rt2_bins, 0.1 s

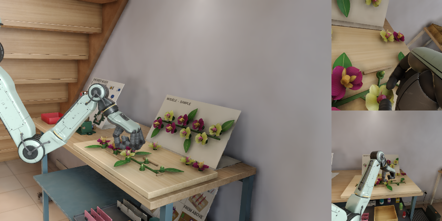R 613 -106 72, 0 0 -100, 87 -49 0, 10, tips 22 35 129, 24 76 130, 8 52 89, -13 48 79. Camera 424 -1309 481, 26 95 -19, 96 -26 5

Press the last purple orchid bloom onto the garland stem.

0 132 126 132 128 128 128 233 128 128 128 128 128 128 128 128 128 128 128 128
